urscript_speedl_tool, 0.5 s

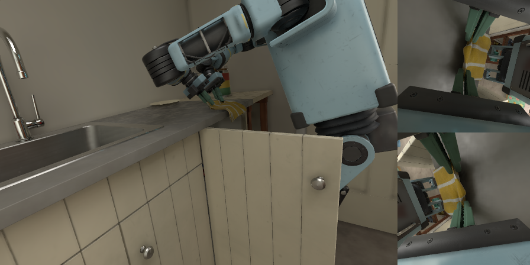R 89 127 993, 28 85 -44, -69 50 52, 3. L 38 126 924, 58 81 -1, 70 -50 -52, 5. Base. Camera 1064, -3 26 96, 99 12 0

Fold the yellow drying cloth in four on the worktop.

speedl(in_tool([0.001, 0.033, -0.008, 0.00, 0.00, 0.00]), a=5) # right
rq_move(255) # right
speedl(in_tool([0.005, -0.035, -0.006, 0.00, 0.00, 0.00]), a=5) # left
rq_move(255) # left
set_base([0.000, 0.000, 0.000])
